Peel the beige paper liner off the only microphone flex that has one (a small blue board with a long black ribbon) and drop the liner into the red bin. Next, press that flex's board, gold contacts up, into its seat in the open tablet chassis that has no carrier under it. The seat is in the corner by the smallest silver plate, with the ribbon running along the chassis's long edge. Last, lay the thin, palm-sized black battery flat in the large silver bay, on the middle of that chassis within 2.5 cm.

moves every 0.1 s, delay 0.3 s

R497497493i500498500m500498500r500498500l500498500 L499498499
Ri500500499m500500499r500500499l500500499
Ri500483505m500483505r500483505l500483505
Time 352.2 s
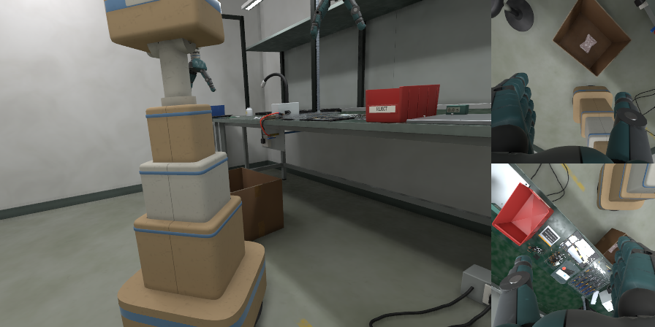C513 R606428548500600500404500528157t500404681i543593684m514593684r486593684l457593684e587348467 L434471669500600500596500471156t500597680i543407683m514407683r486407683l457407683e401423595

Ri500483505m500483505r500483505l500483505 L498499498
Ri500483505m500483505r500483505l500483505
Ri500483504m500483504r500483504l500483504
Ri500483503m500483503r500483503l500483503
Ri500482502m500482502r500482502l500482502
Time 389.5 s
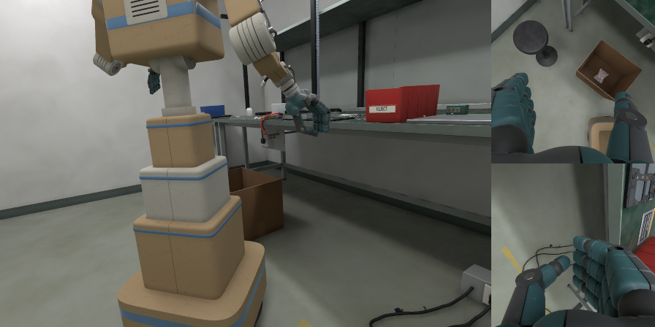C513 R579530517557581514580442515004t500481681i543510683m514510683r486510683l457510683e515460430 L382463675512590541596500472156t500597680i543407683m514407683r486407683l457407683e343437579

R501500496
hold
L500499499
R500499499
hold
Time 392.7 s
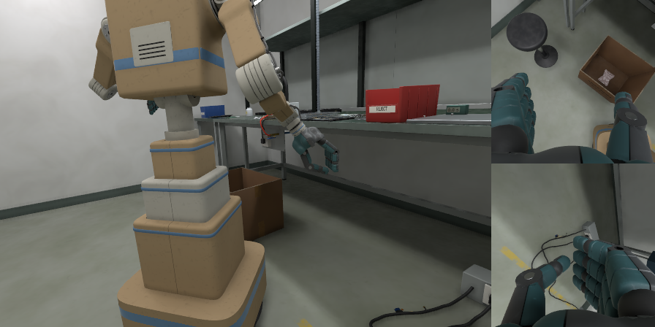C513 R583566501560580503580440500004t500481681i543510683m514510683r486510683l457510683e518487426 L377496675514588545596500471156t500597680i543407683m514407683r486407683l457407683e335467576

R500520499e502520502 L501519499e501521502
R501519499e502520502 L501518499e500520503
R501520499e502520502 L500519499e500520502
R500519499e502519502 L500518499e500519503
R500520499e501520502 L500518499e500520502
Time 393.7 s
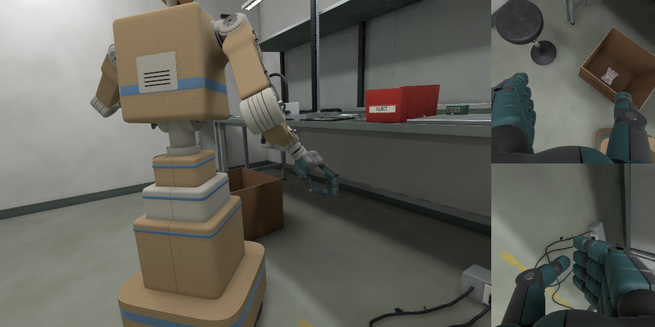C513 R583589501560580503580440500004t500481681i543510683m514510683r486510683l457510683e519508426 L377519675513588545596500472156t500597680i543407683m514407683r486407683l457407683e332488577

R500518499e502518502 L500518499e499518503
R500518500e503518502 L501517499e499517503
R500520500e502518502 L500518499e498518503
R500519500e503518502 L500518499e498517503
R501518500e503517502 L500517499e497517503
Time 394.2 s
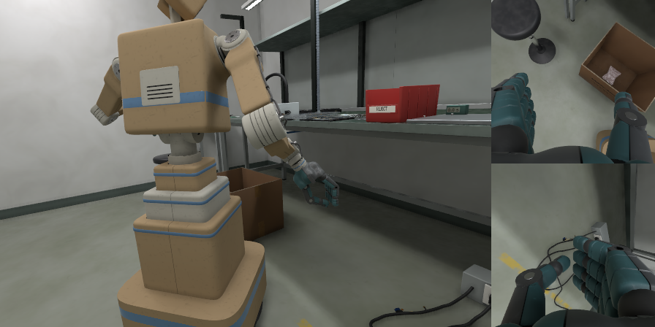C513 R583601501560580503580440500004t500481681i543510683m514510683r486510683l457510683e519517426 L377530675514588545596500472156t500597680i543407683m514407683r486407683l457407683e329498577

R501516500e504516501 L500514499e497514504
R500513500e505514500 L501510499e496511504
R500509500e504510500 L500506499e498508503
R501505500e502506501 L500502499e500505502
hold
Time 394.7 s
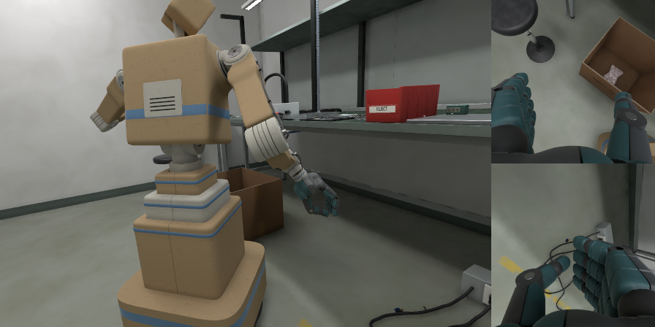C513 R583611501560580503580440500004t500481681i543510683m514510683r486510683l457510683e521526427 L377541675514588545596500471156t500597680i543407683m514407683r486407683l457407683e327506578

R500500499
hold
hold
hold
R500501499 L500499499
R500505499e500505501 L500504499e502507501
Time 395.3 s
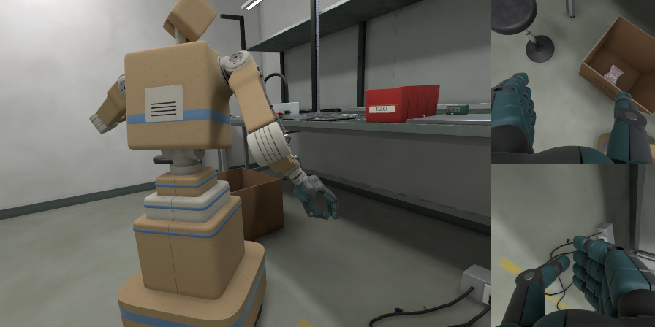C513 R583614502560580503580440500004t500481681i543510683m514510683r486510683l457510683e522529427 L377543675514588545596500471156t500597680i543407683m514407683r486407683l457407683e325507578

R500511499e501510501 L500512499e500512502
R500518498e502515502 L500519499e499517502
R500523499e501518503 L500523499e499519502
R500524499e500519504 L501524498500500500500e499520502
R500521499e501518503 L500521498e498517502
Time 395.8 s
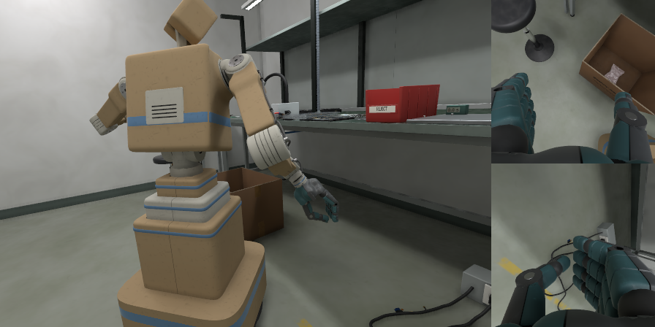C513 R583618501560580503580440500004t500481681i543510683m514510683r486510683l457510683e521531427 L377547675514588545596500471156t500597680i543407683m514407683r486407683l457407683e325510578

R500518499500500500500e503516503 L499518499e497514503
R500518499e503516503 L500517499e497513503
R500519499e503516503 L501517499e497513504
R500519499e503516503 L500517499e497512504
R500518500e504516503 L500516499e496510503
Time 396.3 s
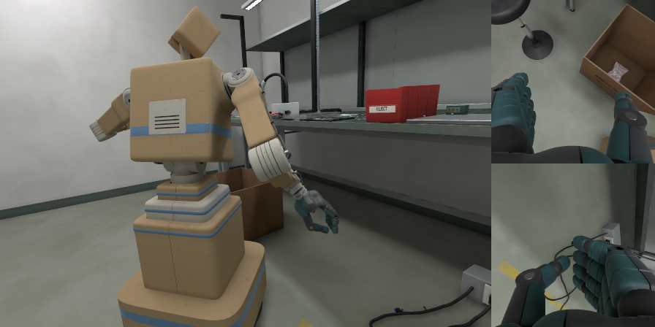C513 R583630501560580502580440500004t500481681i543510683m514510683r486510683l457510683e522540428 L377560675513589544596500472156t500597680i543407683m514407683r486407683l457407683e323518578

R500518500e504516503 L500516499e496509504
R501518500e505515503 L500515499e496507504
R501514501e506513502 L500511499e495501504
R500507502501500500500e505508501 Le496496503
hold
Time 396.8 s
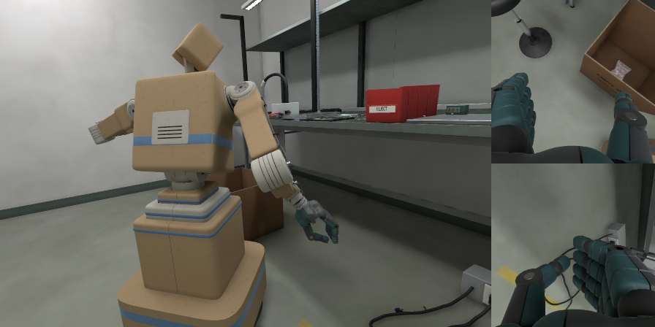C513 R583640501560580502580440500004t500481681i543510683m514510683r486510683l457510683e523548429 L377570675513589544596500472156t500597680i543407683m514407683r486407683l457407683e319522579

hold
R501500499
L500499499
hold
R500502499 L500501499
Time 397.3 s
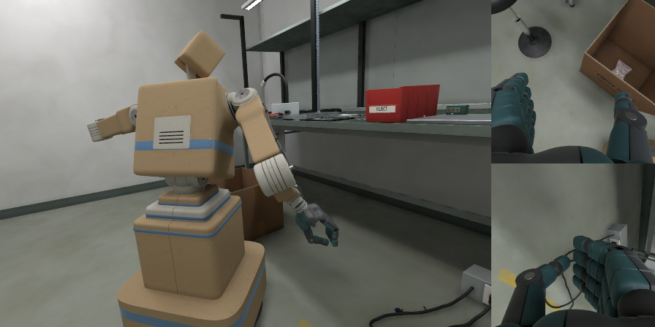C513 R583644502560580503580440499004t500481681i543510683m514510683r486510683l457510683e525552429 L377573675514588545596500472156t500597680i543407683m514407683r486407683l457407683e317519580

R499508498e500507502 L500509499e500509501
R499515497e502512502 L500517498e498508503
R500522498499500500500e502517504 L500523498e498509503
R500524499e500519506 L500524499e499512503
R500522499e501517504 L500521499e499507504
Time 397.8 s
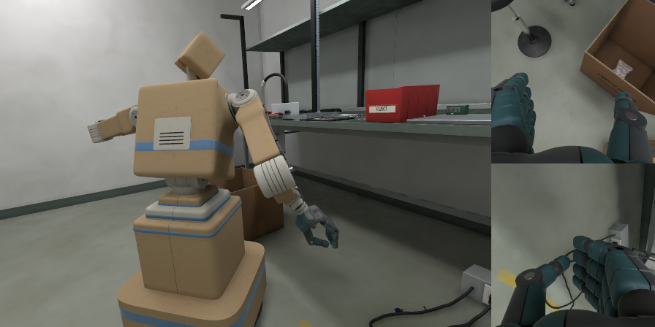C513 R583647501560580503580440500004t500481681i543510683m514510683r486510683l457510683e524553430 L377576675514589544596500472156t500597680i543407683m514407683r486407683l457407683e317521580

R500518499e503514503 L500517499e499499505
R500518500e504514503 L499516498e500494506
R500518500e503515504 L499516499e501490506
R500518500e504514504 L500517498499501500500e503490508
R500517501501500500500e505514504 L500522498498501501500e504501509
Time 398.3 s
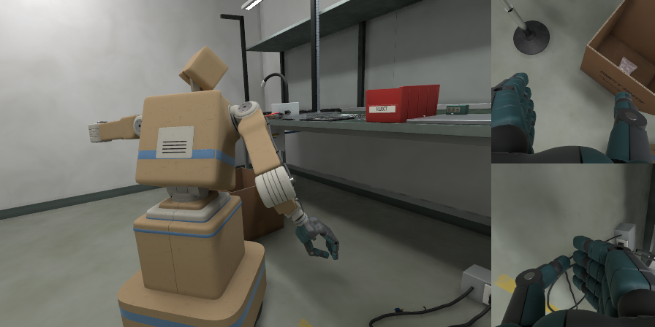C513 R583659501560580502580440500004t500481681i543510683m514510683r486510683l457510683e525561432 L377589675513589544596500472156t500597680i543407683m514407683r486407683l457407683e316522582

R501514502e507511502 L500520498e511482512
R501506502501500500500e507507502 L499510497499500500500e512471511
Le506486505
L498496497e499503499
hold
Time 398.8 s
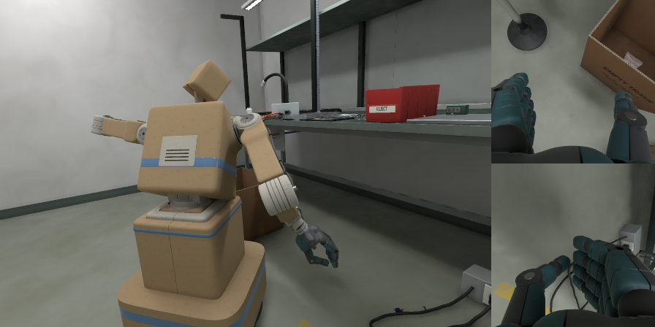C513 R583668501560580503580440500004t500481681i543510683m514510683r486510683l457510683e527568433 L377601675513590542596500471156t500597680i543407683m514407683r486407683l457407683e318513587

hold
R515510491500501501500i500504500m500504500r500504500l500504500
R531520483500503502500t500496499i500510500m500510500r500510500l500510500
R537523480500503502500t500490499i500515500m500515500r500515500l500515500
R536522480499503502500t500485500i500516500m500516500r500516500l500516500
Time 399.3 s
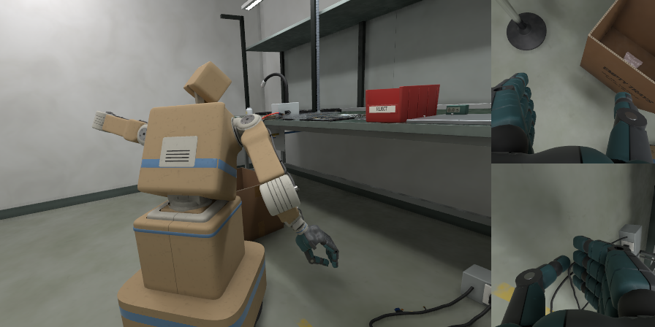C513 R584668501559580503580441499004t500481681i543511683m514511683r486511683l457511683e528568433 L377601675513590542596499471156t500597680i543407683m514407683r486407683l457407683e320509588

R536521479499503503500t500481500i500518500m500518500r500518500l500518500
R536521480500503503500t500480500i500519500m500519500r500519500l500519500
R535521479499503502500t500479500i500519500m500519500r500519500l500519500
R535521480499504502500
R535521480499504502500i500508500m500508500r500508500l500508500
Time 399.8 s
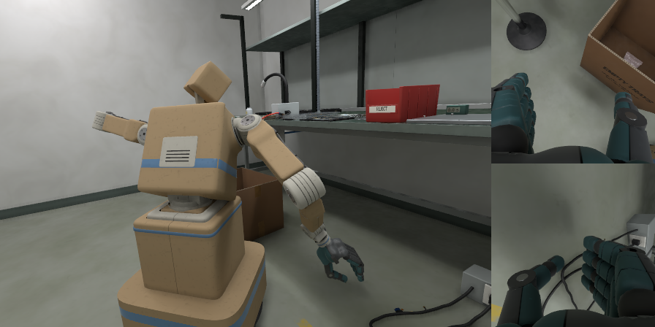C513 R605681491556583498583444495040t500466680i543532683m514532683r486532683l457532683e547566438 L377601675513590542596500471156t500597680i543407683m514407683r486407683l457407683e320509588

R533519481499503502500
R520511489
hold
R498498499500500499500
hold
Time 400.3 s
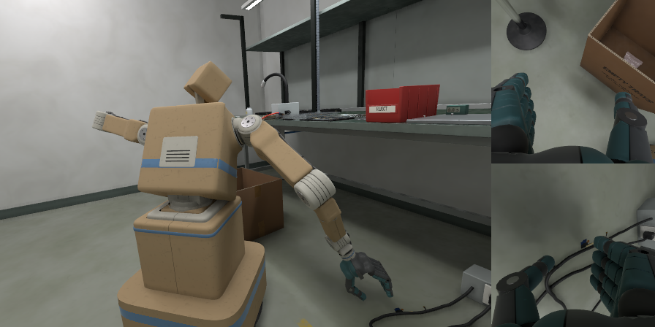C513 R624693481552585494584447490073t500450680i543548683m514548683r486548683l457548683e557570447 L377601675513590542596500471156t500597680i543407683m514407683r486407683l457407683e320509588

hold
R500499500
hold
R500499501
hold
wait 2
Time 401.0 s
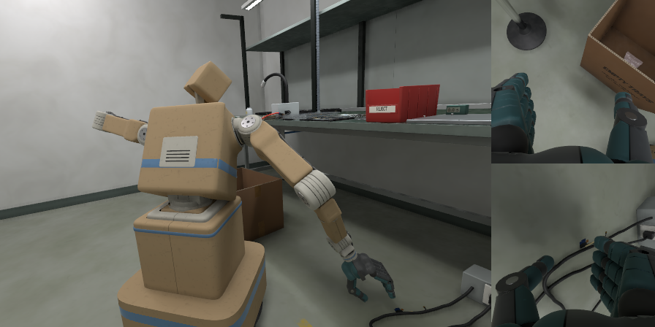C513 R624693481553585494584447490074t500449680i543549683m514549683r486549683l457549683e557571448 L377601675513590542596500471156t500597680i543407683m514407683r486407683l457407683e320509588

R514501499500502498500t500506500i500494500m500494500r500494500l500494500
R529503498499504496500t500511500i500489500m500489500r500489500l500489500
R535503499499505496500t500512500i500488500m500488500r500488500l500488500
R534502498499506496500t500512500i500488500m500488500r500488500l500488500
R534502498499505495500t500512500i500488500m500488500r500488500l500488500
